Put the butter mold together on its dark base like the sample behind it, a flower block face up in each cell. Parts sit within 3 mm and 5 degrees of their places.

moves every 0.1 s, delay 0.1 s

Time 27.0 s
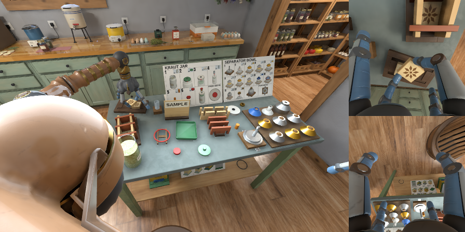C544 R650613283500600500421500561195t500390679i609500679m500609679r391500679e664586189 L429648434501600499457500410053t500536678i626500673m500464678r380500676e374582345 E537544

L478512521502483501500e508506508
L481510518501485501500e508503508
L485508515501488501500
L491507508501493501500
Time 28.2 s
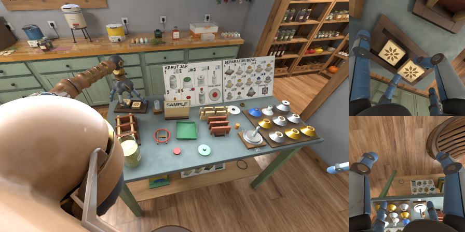C544 R650613283500600500421500561195t500390679i609500679m500609679r391500679e664586189 L416657446500600501489501401053t500536678i626500673m500464678r380500676e378586348 E537544

L501502499
L501503499
L500504499t500487495m500516494r501500500
L500504499
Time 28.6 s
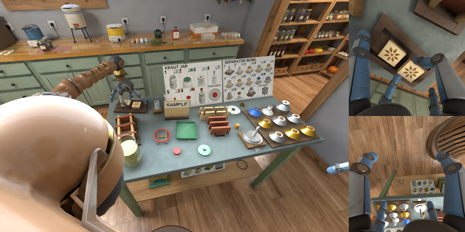C544 R650613283500600500421500561195t500390679i609500679m500609679r391500679e664586189 L417658447500600500491500400053t500536678i626500673m500464678r380500676e378586349 E537544

L501504498r502500500
L501503498t500488495r503500501
L500502499
L499500499
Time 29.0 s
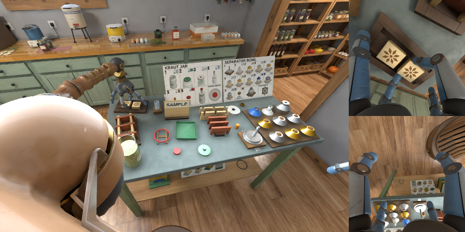C544 R650613283500600500421500561195t500390679i609500679m500609679r391500679e664586189 L417661447500600500490500400053t500535678i626500673m500463679r383500676e379588349 E537544

L499501499
L500502499
L500501498
hold
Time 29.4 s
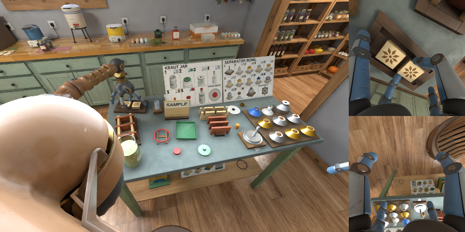C544 R650613283500600500421500561195t500390679i609500679m500609679r391500679e664586189 L416662447500600500491500400053t500535678i626500673m500463679r384500677e379589349 E537544

L500499499
L500499499
Lt500491496m500513495r501500500
Lt500497499m500505499
L500500499t500501500m500499500r499500500
Lt500501500m500499500r499500500
L500499498t500502500m500498500
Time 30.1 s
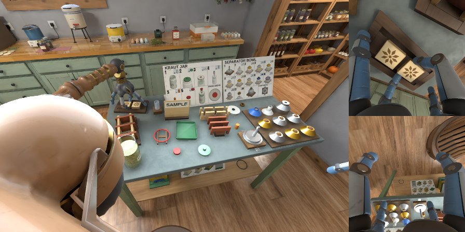C544 R650613283500600500421500561195t500390679i609500679m500609679r391500679e663586189 L416662447500600500491500400055t500537679i626500673m500463679r384500677e379589349 E537544

Lt500502500m500498500
L500496499t500505500i504500498m500494500r495500497
L500490499t500511500i511500493m500488499r484500491
L502484498500501500500t500515500i509500494m500485499r483500490e500490502
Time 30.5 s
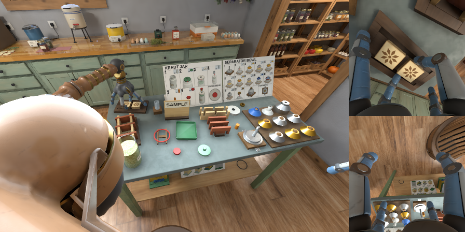C544 R650613283500600500421500561195t500390679i609500679m500609679r391500679e664586189 L416662447500600500491500400061t500540679i628500672m500459679r382500676e379589349 E537544

L508475494500506500500t500517500i513500489m500483500r484500490e498485501
L515467490500512500500t500517500i510500492m500483500r487500491e498485501
L519462488500516500500t500517500i509500493m500483500r489500492e499484502
L523462487500517500500t500517500i505500496m500482500r493500494e500481503
